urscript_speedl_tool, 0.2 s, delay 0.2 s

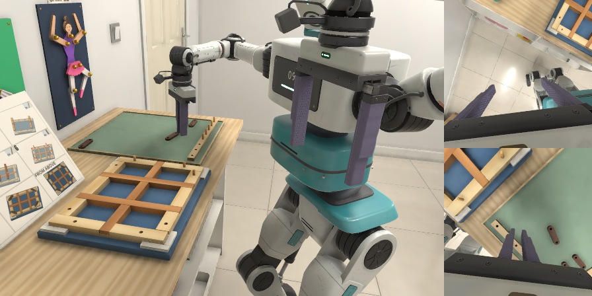R -126 453 1137, -1 100 0, -49 0 87, 19. L 163 224 479, 0 100 0, -38 0 92, 128. Base. Camera 537, 1 41 91, 100 -3 0

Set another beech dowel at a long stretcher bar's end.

speedl(in_tool([-0.177, 0.074, 0.023, 0.00, 0.00, 0.00]), a=5) # right
rq_move(218) # right
speedl(in_tool([0.000, 0.000, 0.000, 0.00, 0.00, 0.00]), a=5) # left
rq_move(0) # left
set_base([0.000, 0.000, 0.00])
